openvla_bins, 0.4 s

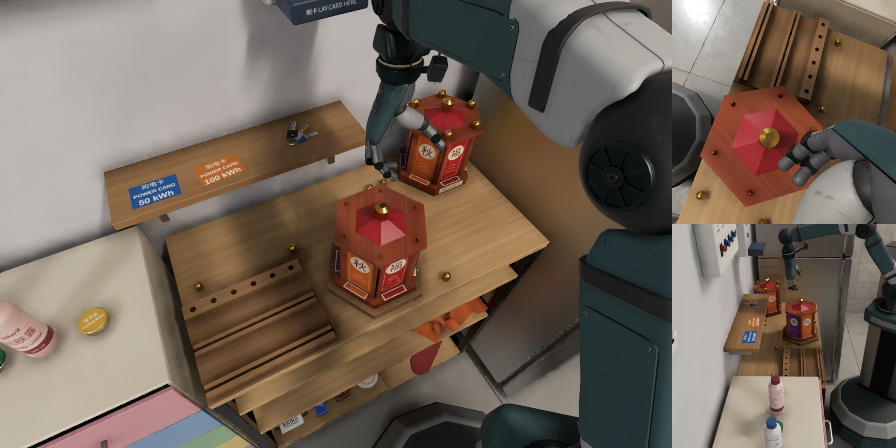R 130 -110 622, 64 51 57, -77 45 46, 71, tips 15 5 126, 24 94 124, 5 88 119. Base. Camera 730, -1 -60 -80

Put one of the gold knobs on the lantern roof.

128 128 128 128 128 128 255 128 125 127 128 130 127 129 134 129 128 128 128
